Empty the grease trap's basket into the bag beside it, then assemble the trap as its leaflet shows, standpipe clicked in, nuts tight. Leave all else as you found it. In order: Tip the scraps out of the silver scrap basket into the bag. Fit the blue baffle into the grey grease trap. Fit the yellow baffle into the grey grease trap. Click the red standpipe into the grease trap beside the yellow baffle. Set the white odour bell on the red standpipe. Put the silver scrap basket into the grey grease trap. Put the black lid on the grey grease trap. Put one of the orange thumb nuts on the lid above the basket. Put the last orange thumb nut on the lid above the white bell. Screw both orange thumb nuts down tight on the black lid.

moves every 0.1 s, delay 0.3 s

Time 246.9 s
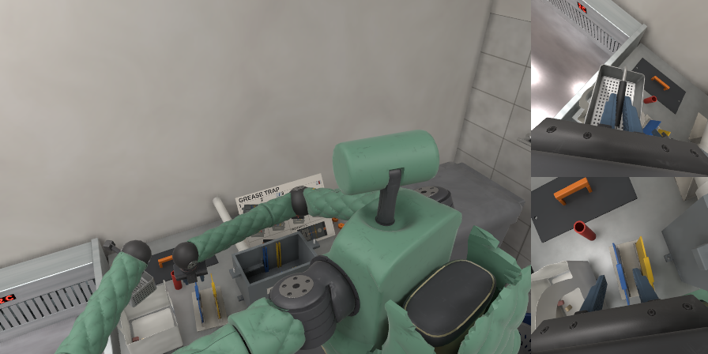C535 R417788497492594533597500523046e524743553 L371745471455578544564494577012e393694321

R501519498500498501500
R501523498500498500500 L502498500
R502521498
R502519498
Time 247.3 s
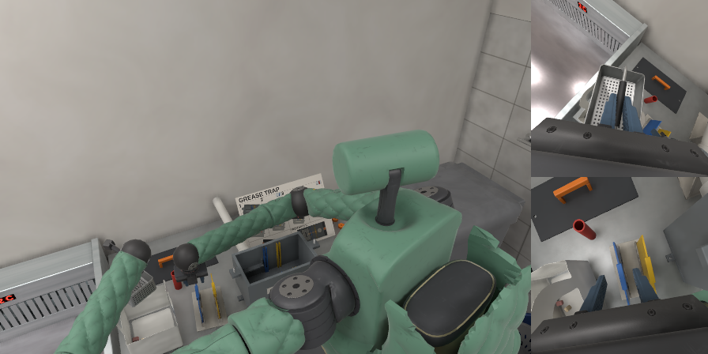C535 R416791497491594533597500524046e524743552 L371745471455578543564495577012e393694321

R501516499
R502515499
R503514498
R502507499
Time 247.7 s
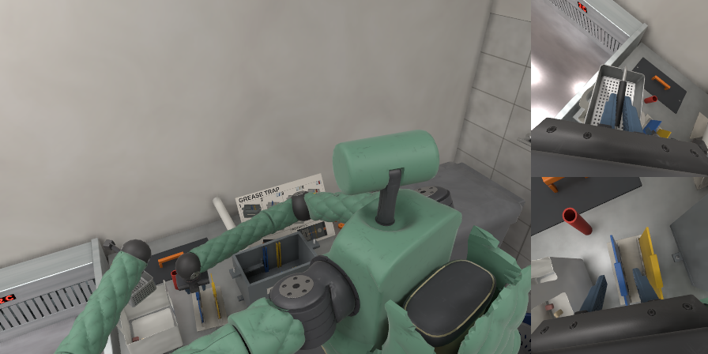C535 R416801496491594533597500526046e525748551 L371745471455578543564495577012e393694321

R501501500
hold
hold
R501498500500499500460
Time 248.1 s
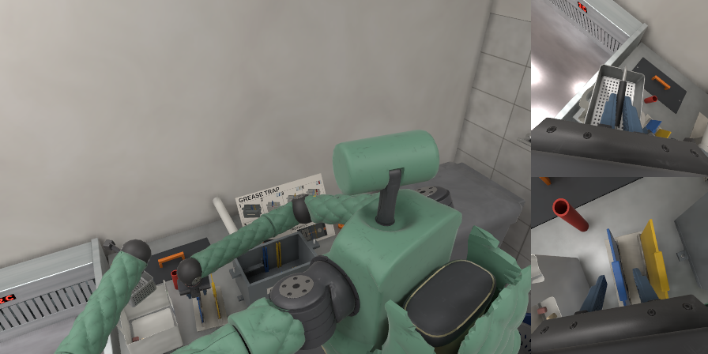C535 R416806496491594533597500526046e526750550 L371745471455578543564495577012e393694321

R501498500500499500460
R502498500501500501460
R502498500501500501460
R501498500500500500477
hold
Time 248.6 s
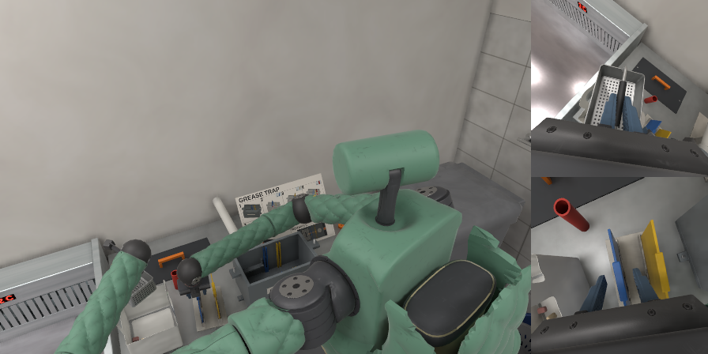C535 R416806496491594533596500527045e526750550 L371745471455578543564495577012e393694321

hold
R502499499
hold
hold
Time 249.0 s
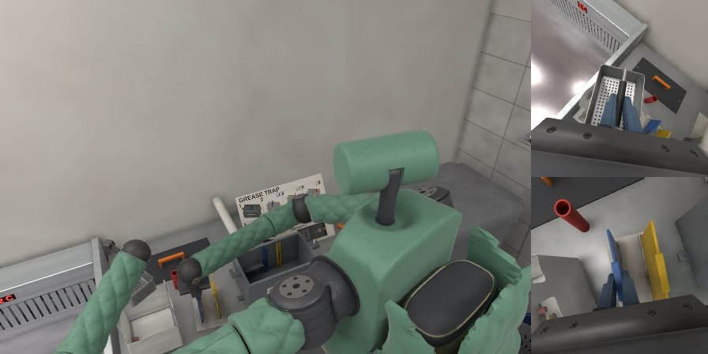C535 R416806496491594533596500526011e526750550 L371745471455578543564495577012e393694321

hold
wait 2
R501484500
R502469500
R507457502
